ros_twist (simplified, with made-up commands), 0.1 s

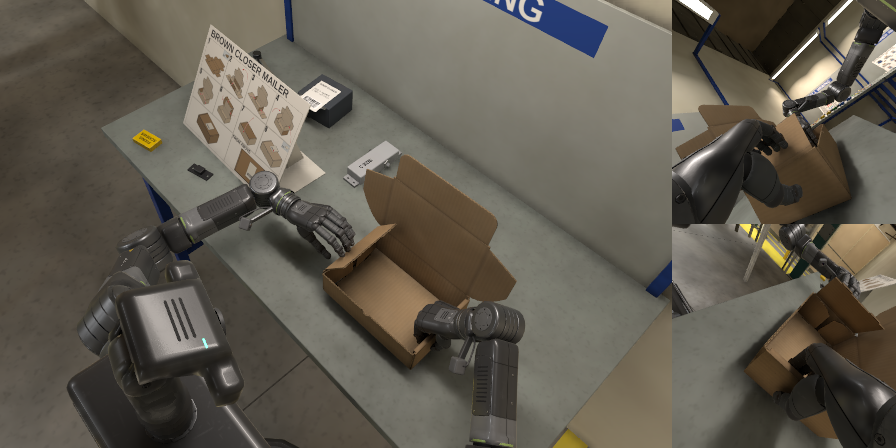R 495 -78 31, 0 0 -100, -19 98 0, 3, tips 15 34 124, 21 53 125, 3 51 124, -13 49 121, -28 50 109. L 470 196 95, 13 -78 -61, -10 61 -79, 58, tips 15 -9 125, 21 -81 125, 4 -85 125, -13 -85 121, -28 -87 109. Base. Camera 19 -314 1107, 40 45 -80, 75 -66 0

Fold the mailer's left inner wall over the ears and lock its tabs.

right_twist: {linear: {x: 0.000, y: 0.000, z: 0.000}, angular: {x: 0.00, y: 0.00, z: 0.00}}
right_gripper: {position: 0.000}
right_thumb: {thumb_x: 0.000, thumb_y: 0.000, thumb_z: 0.000}
right_index: {index_x: 0.000, index_y: 0.000, index_z: 0.000}
right_middle: {middle_x: 0.000, middle_y: 0.000, middle_z: 0.000}
right_ring: {ring_x: 0.000, ring_y: 0.000, ring_z: 0.000}
right_little: {little_x: 0.000, little_y: 0.000, little_z: 0.000}
left_twist: {linear: {x: 0.008, y: -0.036, z: 0.010}, angular: {x: 0.36, y: 0.03, z: -0.17}}
left_gripper: {position: 0.061}
left_thumb: {thumb_x: 0.000, thumb_y: 0.000, thumb_z: 0.000}
left_index: {index_x: 0.000, index_y: 0.000, index_z: 0.000}
left_middle: {middle_x: 0.000, middle_y: 0.000, middle_z: 0.000}
left_ring: {ring_x: 0.000, ring_y: 0.000, ring_z: 0.000}
left_little: {little_x: 0.000, little_y: 0.000, little_z: 0.000}
cmd_vel: {linear: {x: 0.000, y: 0.000}, angular: {z: 0.00}}
